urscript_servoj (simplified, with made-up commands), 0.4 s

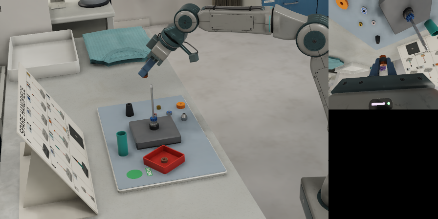R joints 21 14 7 77 -1 49 -1, 659 -164 184, 62 -15 -77, 24 97 0, 19. Torso joints 232. Base. Camera 529 1363 852, 4 -88 -47, -100 -2 -5
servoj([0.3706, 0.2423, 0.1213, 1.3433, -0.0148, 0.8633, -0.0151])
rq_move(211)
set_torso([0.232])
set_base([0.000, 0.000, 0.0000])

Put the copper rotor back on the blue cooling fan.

servoj([0.2425, 0.1684, 0.1358, 1.3068, -0.1180, 0.9789, 0.1556])
rq_move(255)
